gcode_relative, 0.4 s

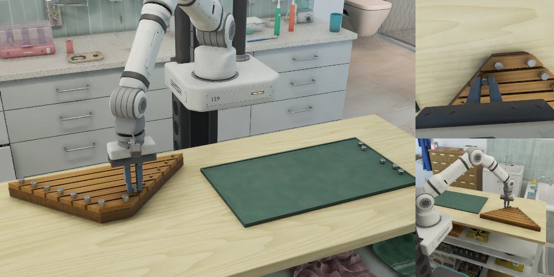R 543 -411 65, 1 0 -100, -1 -100 0, 14. Base. Camera 1626 -635 746, -83 32 -45, 36 93 1

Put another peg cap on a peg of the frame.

G91 G1 X0.5 Y0.4 Z-1.6 A0.0 B0.0 C0.0 S0.2
